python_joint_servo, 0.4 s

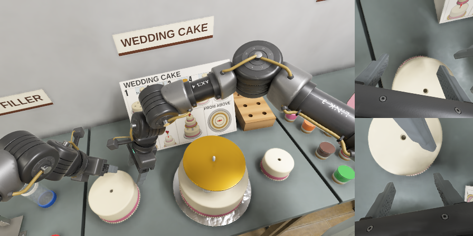R joints 101 -7 -108 75 -49 16 91, 541 143 111, 2 40 -91, 100 -4 0, 69. L joints 109 39 -115 100 -52 4 111, 607 234 129, 29 -26 -92, -67 -74 0, 86. Torso joints 724. Base. Camera 189 139 704, 60 -29 -75, -51 -86 -8
right.servo_j([1.763, -0.118, -1.881, 1.307, -0.863, 0.287, 1.590])
right.gripper.move(0.069)
left.servo_j([1.896, 0.680, -2.014, 1.752, -0.913, 0.069, 1.929])
left.gripper.move(0.086)
torso.move(0.724)
base.move(0.000, 0.000, 0.000)

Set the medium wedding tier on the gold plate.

right.servo_j([1.757, -0.130, -1.883, 1.291, -0.861, 0.284, 1.588])
left.servo_j([1.975, 0.678, -2.109, 1.705, -0.980, 0.276, 1.599])
left.gripper.move(0.082)
